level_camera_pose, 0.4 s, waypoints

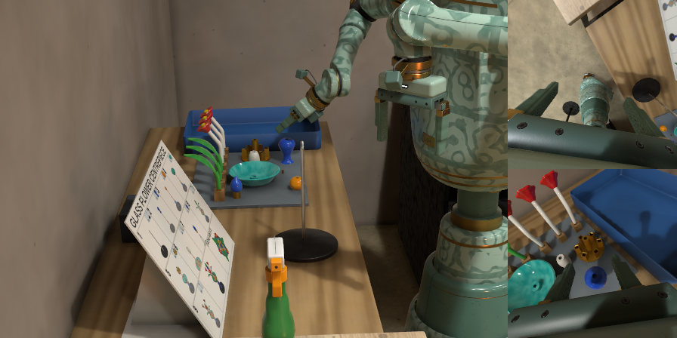R 61 725 2160, -66 67 35, 48 0 88, 62. L 258 486 1331, 1 100 0, -71 0 70, 110. Base. Camera 847, -2 37 93, 100 4 0
R515681790434567535548500588062 L564621583501600500429500570110 B500500500

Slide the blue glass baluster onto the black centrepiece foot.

R515697790435567537549500587062
